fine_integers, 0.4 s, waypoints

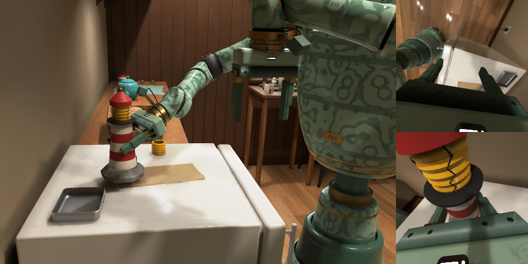R 634 -320 109, 90 5 -44, 7 -100 2, 63. L 506 50 262, 0 0 -100, 92 -40 -1, 85. Base. Camera 983 482 421, -58 -76 -30, -80 60 4
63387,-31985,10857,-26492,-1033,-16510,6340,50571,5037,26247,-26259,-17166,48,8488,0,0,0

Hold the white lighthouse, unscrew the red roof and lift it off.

55173,-18833,11176,-24288,-5574,-15210,5303,48949,-3959,29440,-26294,-17174,55,8488,0,1,-1
